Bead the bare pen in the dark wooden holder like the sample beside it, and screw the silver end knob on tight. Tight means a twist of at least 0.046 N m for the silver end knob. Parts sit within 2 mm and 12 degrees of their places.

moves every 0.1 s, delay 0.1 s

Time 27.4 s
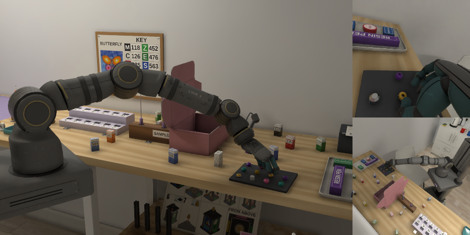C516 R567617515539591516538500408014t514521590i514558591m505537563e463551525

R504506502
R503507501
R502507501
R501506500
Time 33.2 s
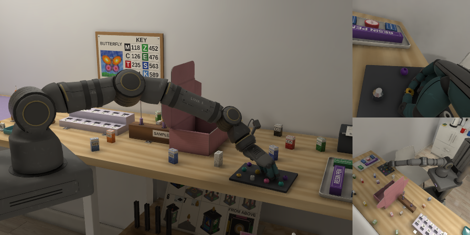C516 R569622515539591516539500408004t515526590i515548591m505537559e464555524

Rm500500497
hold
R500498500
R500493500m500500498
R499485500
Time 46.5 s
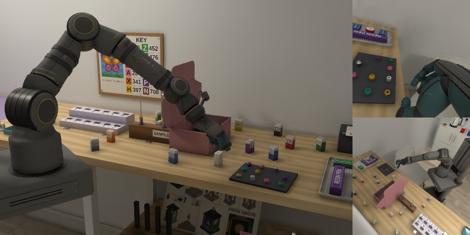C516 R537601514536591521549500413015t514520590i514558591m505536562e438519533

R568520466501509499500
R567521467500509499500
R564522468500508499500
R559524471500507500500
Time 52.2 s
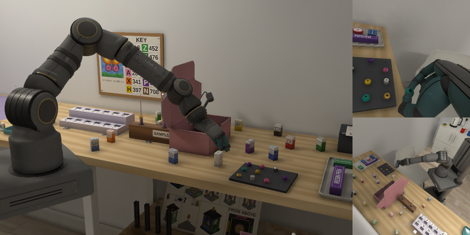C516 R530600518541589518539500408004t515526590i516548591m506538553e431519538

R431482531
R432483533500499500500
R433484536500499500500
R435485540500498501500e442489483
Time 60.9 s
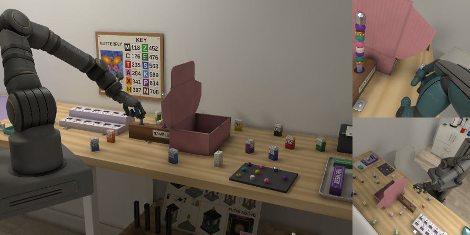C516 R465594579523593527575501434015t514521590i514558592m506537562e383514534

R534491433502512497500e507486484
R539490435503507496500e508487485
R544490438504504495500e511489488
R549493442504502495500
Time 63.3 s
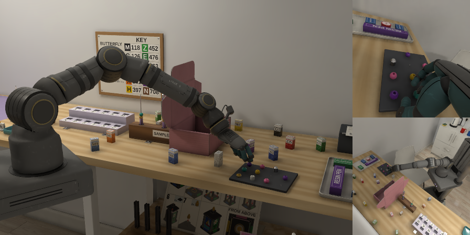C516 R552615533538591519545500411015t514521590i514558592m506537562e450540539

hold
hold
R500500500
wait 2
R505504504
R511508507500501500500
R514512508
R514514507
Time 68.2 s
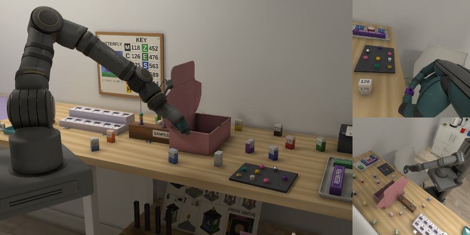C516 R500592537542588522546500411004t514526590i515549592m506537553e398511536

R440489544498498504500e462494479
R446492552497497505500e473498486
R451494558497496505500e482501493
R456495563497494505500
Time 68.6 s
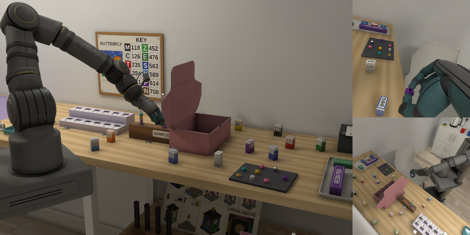C516 R482589550538590521548500412004t514526590i515549592m506537553e388509531

R460495566497491505500
R465493568498487504500
R469490568499483504500
R476487566500479503500
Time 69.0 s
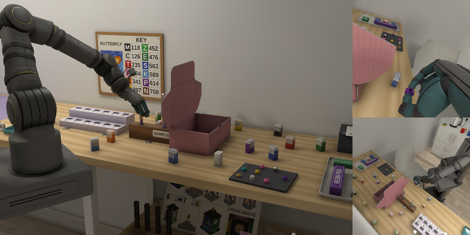C516 R471588567533592521555499416004t514526590i515549592m506537553e386511532

R483485563500476502500
R491484556501474500500
R497483551502473499500
R501482545503473499500
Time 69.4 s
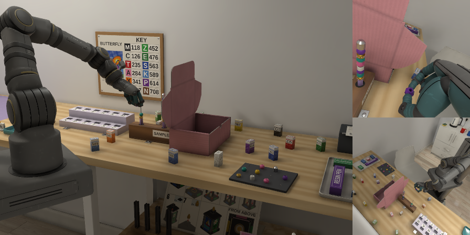C516 R464583588525593528574500433004t514526590i515549592m506537553e386512534

R503481543503473499500
R505481541503474499500
R506482540503474498500
R506485536503476498500
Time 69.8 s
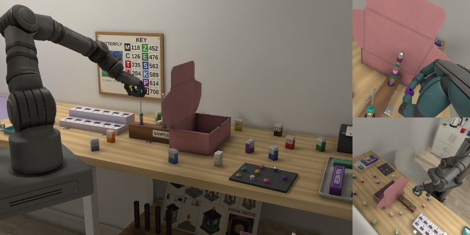C516 R464578602517592536590501456004t514526590i515549592m506537553e390510533

R505490530502479498500
R503500521502486499500
R502509512501491500500
R502511505501496500500
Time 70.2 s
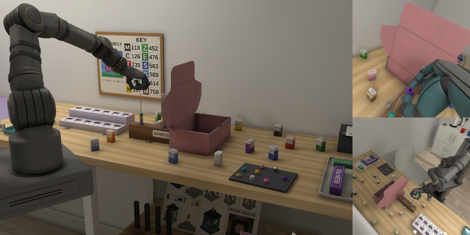C516 R465575611511591540597500474004t514526590i515549592m506537553e393510534

hold
hold
hold
hold
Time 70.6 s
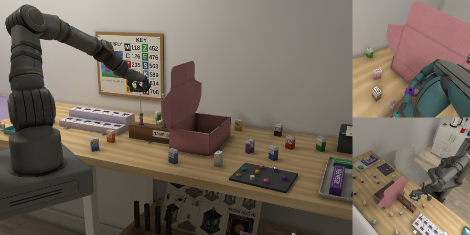C516 R466578612510591541597500478004t514526590i515549592m506537553e393511535

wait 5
R502501499
R502502499
R502504499
R501506499
R501506499
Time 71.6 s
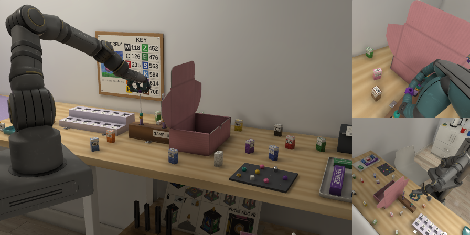C516 R466579612510591541597500478004t514526590i515549592m506537553e393511535

R500507499
R501505500
hold
hold
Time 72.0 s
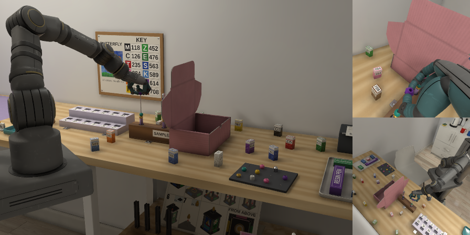C516 R466581612510591541597500478004t514526590i515549592m506537553e393512536

hold
R501500499
hold
hold
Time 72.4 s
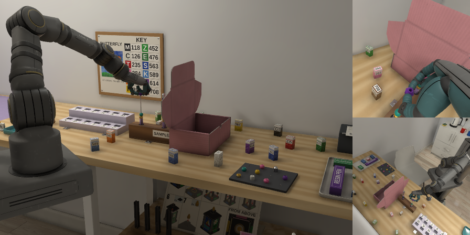C516 R466581612510591541597500478004t514526590i515549592m506537553e393512536

R500508499
R500517499
R500527499
R500531499
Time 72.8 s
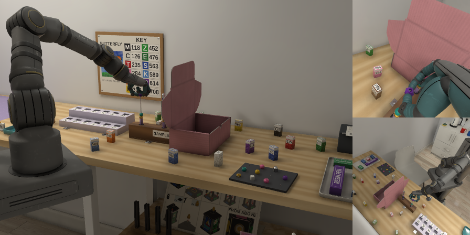C516 R466583612510591541597500477004t514526590i515549592m506537553e393512537

R501534499
R501533499
R501529499
R501522499t501504498i501497498m500501500
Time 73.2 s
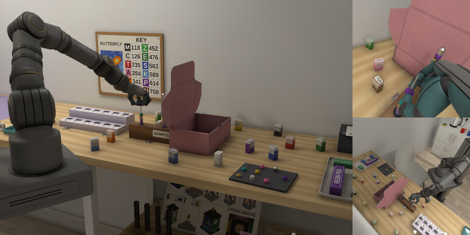C516 R466594612510591541597500478004t514526590i515549592m506537553e391517542

R501514499t500501500i500499500m500501500
Rt500499500i500501500m500499500
Rt500498500m500499500
Rt500498500i500502500
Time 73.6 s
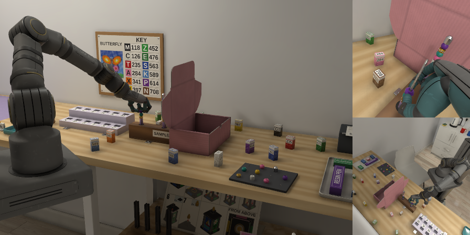C516 R466598612510591541597500478006t514525591i515550592m506537553e391519543

Rt500497500i500502500
Rt499496500i499506500m500500501
Rt500498500m500500505
Rm500500506
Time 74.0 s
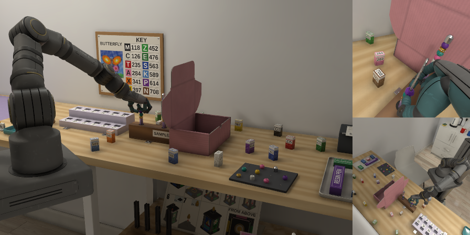C516 R466598612510591541597500478010t514522591i515553592m506537553e391519543

Rm500500506
Rt500501500m500500505
hold
hold
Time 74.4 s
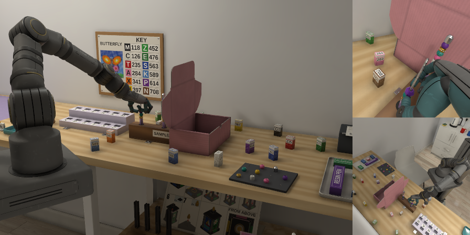C516 R466598612510591541597500478012t514522591i514556592m506537560e391519543

R499492490t500499500i500502500
R497484480500501501500
R495481468500507501500
R495483460499514502500t500499500
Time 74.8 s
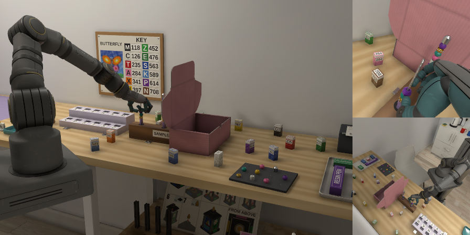C516 R465597610510591541597500478013t514522591i514558592m506537562e390518542

R496490457498520502500
R497496458497524502500
R498501459497526502500
R499503460497527502500
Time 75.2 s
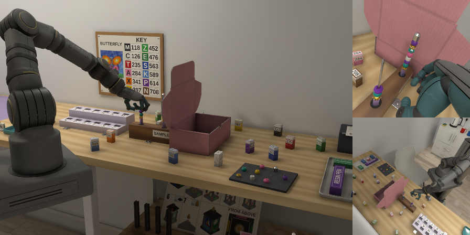C516 R464593597516591537591501459014t514521591i514558592m506537562e385514536

R500503458497528502500
R504501455497528502500
R511499447497527501500
R518497440498524501500
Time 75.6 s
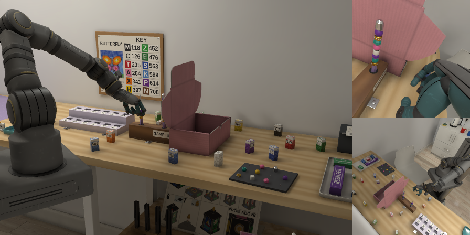C516 R464594586522593530578502438014t514521591i514558592m506537562e383514535

R527495434499520500500
R534492432500514499500
R541490432501508498500
R546490435502503497500e517484486
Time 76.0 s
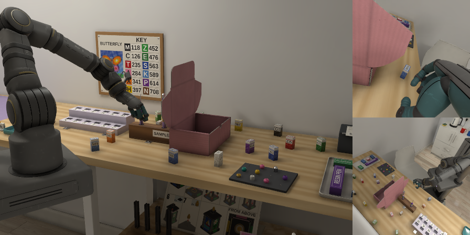C516 R470592567528593524562501422014t514521591i514558592m506537562e384512533

R551493438502501497500e522487491
R555497441502501497500e529491498
R559502445501502497500e537496506
R562506449501502497500e545500512
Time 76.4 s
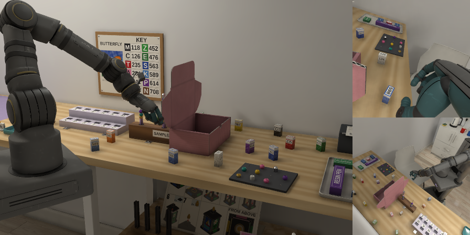C516 R485590548531592525560501420014t514521591i514558592m506537562e390508529

R564511452501503498500
R566515456501504498500
R567519459501505499500
R568522462500506499500
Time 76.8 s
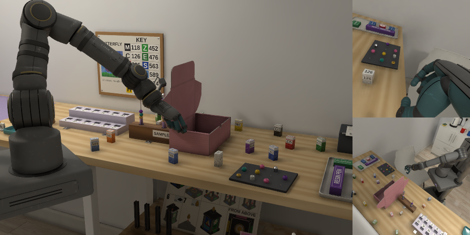C516 R506593532534591525557501418014t514521591i514558592m506537562e410509534

R569525464500507500500
R569527465500507500500
R569528466501507500500
R568529467501507500500
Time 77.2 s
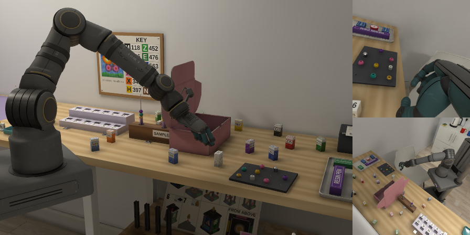C516 R523599522536591522552500415014t514521591i514558592m506537562e425514536

R566529468501507500500
R560530471500507500500
R544530479
R527529488
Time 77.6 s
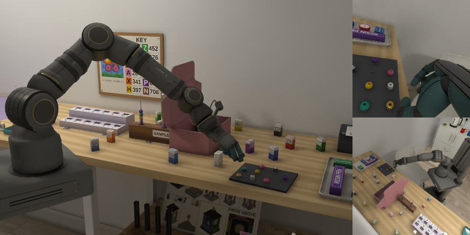C516 R543607512537591520546500411014t514521591i514558592m506537562e445525533

R513522495
hold
hold
hold
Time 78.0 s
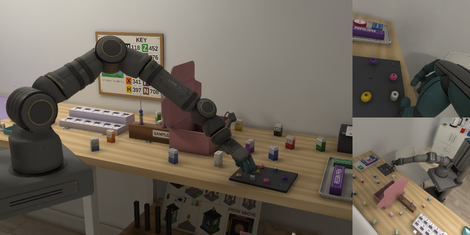C516 R550614509538591518544500410014t514521591i514558592m506537562e452533531

hold
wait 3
R499500501
hold
hold
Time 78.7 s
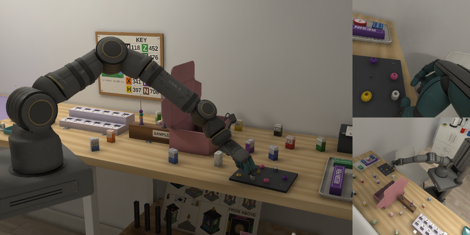C516 R550615509538591519544500410014t514521591i514558592m506537562e452533532

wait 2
R506504503
R511509505
R514513507
R513515506
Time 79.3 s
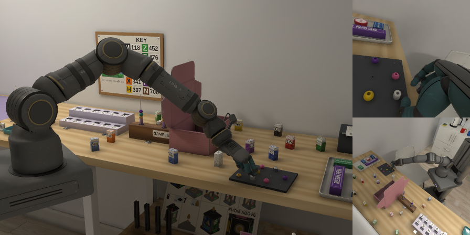C516 R551616510538591518544500410014t514521591i514558592m506537562e453536531

R509514504
R505513502
R502510501
hold
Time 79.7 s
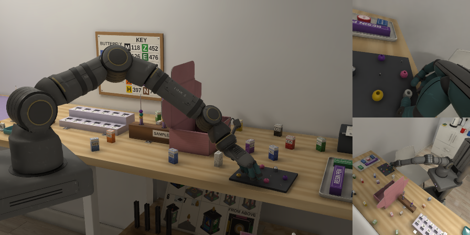C516 R554620511538591518544500410014t514521591i514558592m506537562e455539531

hold
Rt500503500i500497500
Rt500505500i500495500
Ri500495500
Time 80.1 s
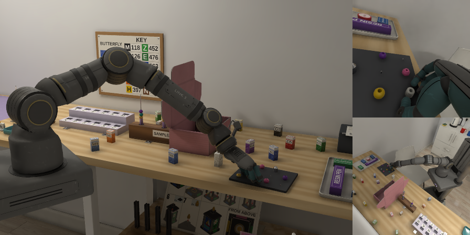C516 R554622511538591519544500410014t514521591i514558592m506537562e456540532

Ri501495500
Ri501495500
Ri501495500
Rt500502500i500495500
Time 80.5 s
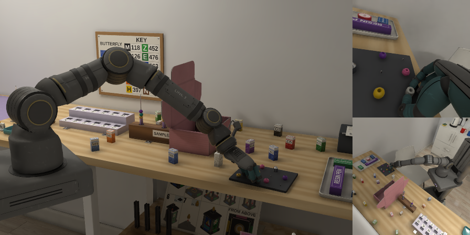C516 R554622511538591519544500410006t514526591i515551592m506537562e456540532

Rt500503500i500495500
Rt500499499i500499499
Rt501501499i501498498
Rt501503498i501496497m500500497
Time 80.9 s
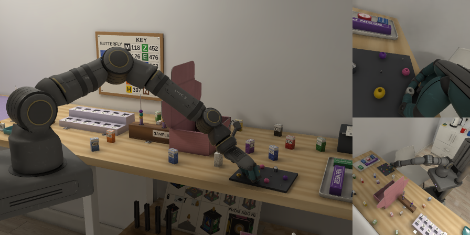C516 R554622511538591519544500410004t514526591i515548592m506537562e456540532

hold
Rt500503499i500497499
Rt500502500i500498500m500500497
hold
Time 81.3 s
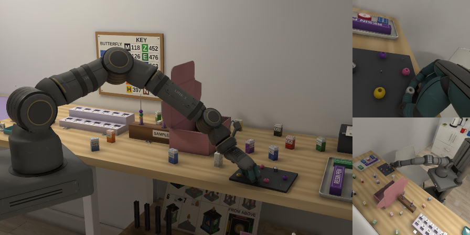C516 R554622511538591519544500410003t515527590i515548591m506537559e456540532

hold
hold
R500493500
R499485500
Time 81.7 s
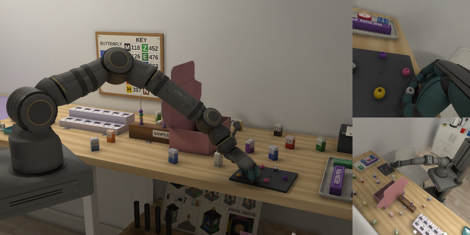C516 R554622511538591519544500410003t515526591i515548592m506537557e455540532

R496473501
R488465503501500499500
R472463510
R454465515
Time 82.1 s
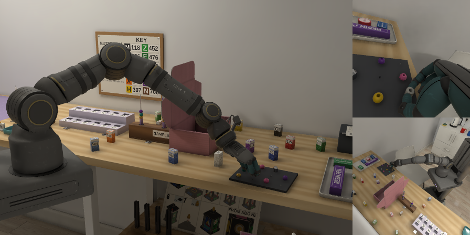C516 R553616512538591519544500410003t515526591i515548592m506537557e453536531

R440469520501500499500
R433472522
R430474523501500499500t500503498i501497498e434464514
R429475523e432468509
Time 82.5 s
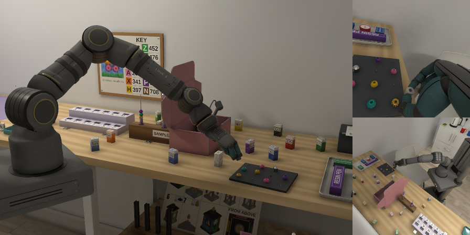C516 R539606517540590520544500410003t515526591i515548592m506537557e439524537

R428476524500500499500t500504498i501496498m500501499e430471504
R429476526m500500498e428476499
R430478529500500500500
R432479533t500505499i501495498m500500498
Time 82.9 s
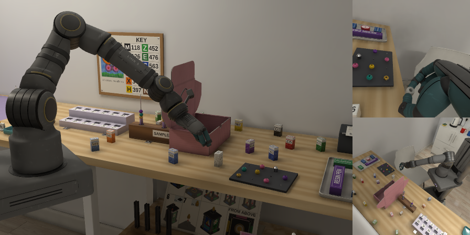C516 R517598524541589520544500410003t515527590i516547592m506537556e419515539

R434481537500499501500
R436483541499499501500
R439485546499498502500m500501499
R442488551498498503500
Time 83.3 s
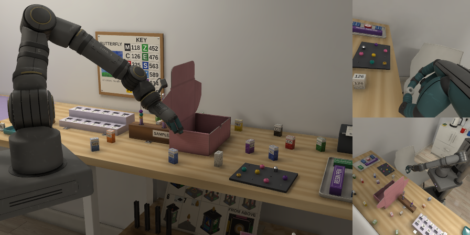C516 R495591537540589521545500411003t514527590i516547592m506537554e395510535

R446491556498497504500e469499488
R451493560498496504500e478502494
R455494564498494504500e485504499
R460494567498492504500e490506503
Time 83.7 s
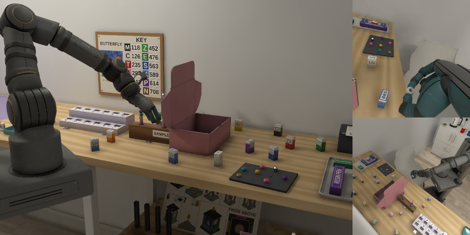C516 R481589551537591520547500412003t514527590i516547592m506538553e387510532

R465492569498488503500
R470490570499483503500t501504498i500495497
R477487567500479502500i500496498
R483485563501476501500i500495497
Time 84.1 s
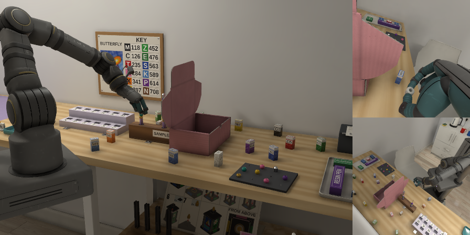C516 R468586574531592522559500419003t514527590i516547592m506538553e384513534

R491483556502474500500
R496482551502473500500
R500482546502472499500t500504499i501496498
R503482543502473499500t500503499m500499501
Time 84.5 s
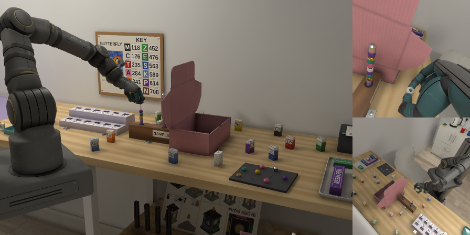C516 R465582592524592531578501437003t515527590i515547592m506538553e386512534

R503482542503473498500i501497498
R504482541503473499500m500499502
R504485537503475499500
R504489531502479499500m500500502
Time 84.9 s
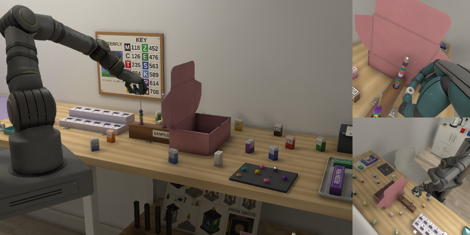C516 R465577605515591538592501461003t515527590i516547592m506537555e390511534

R503499522502485499500
R502509513i500497499
R501511506
hold
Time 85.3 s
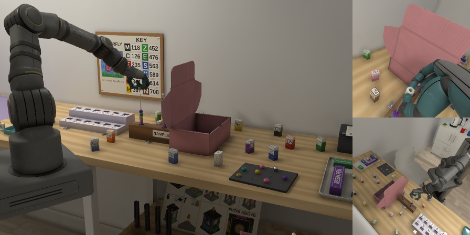C516 R465576612510591541597500476003t515527590i516547592m506537556e392511535

Rt500502499m500500501
R501501499
hold
hold
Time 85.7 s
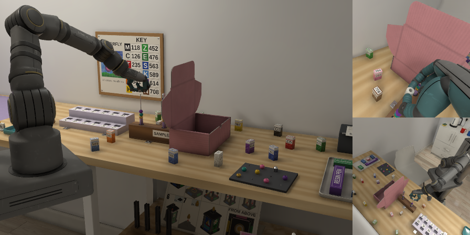C516 R466578612510590542597500477003t514526590i515547592m506537557e392511535

hold
hold
R502500499
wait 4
R501501498
R501503498
R501505498
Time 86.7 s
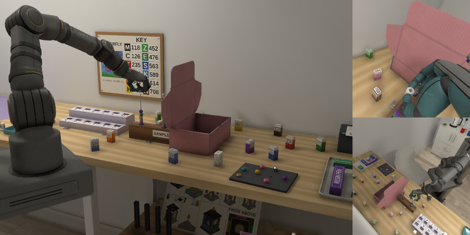C516 R466578612510590542597500477003t514526590i515547592m506537557e392511535

R501506499
R501507499
R501507499
hold
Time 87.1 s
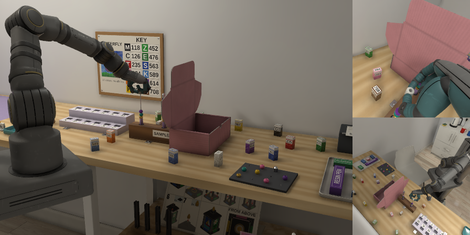C516 R466580612510590542597500477003t514526590i515547592m506537557e392512536

hold
hold
hold
R501507500500499500500
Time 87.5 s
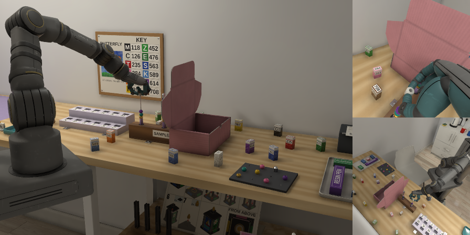C516 R466581612510590542597500477003t514526590i515547592m506537557e392512536

R501514500
R501522500499499500500
R501526500
R501528499
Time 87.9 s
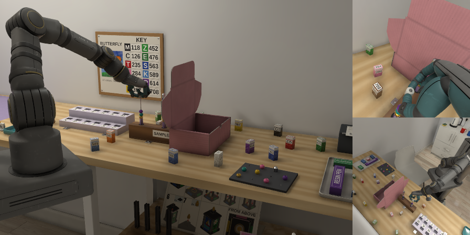C516 R466584612509590542597500477003t514526590i515547592m506537557e392513537

R501528499
R501523499
R501517499
R501510499t500501500i500499500
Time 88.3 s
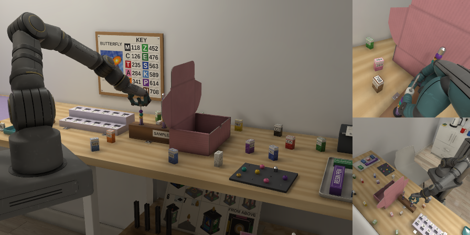C516 R466593612509591541597500478003t514526590i515547592m506537557e391517542

Rt500499500i500501500
Rt500498500
Rt500498500i500502500
Rt500497500i500503500
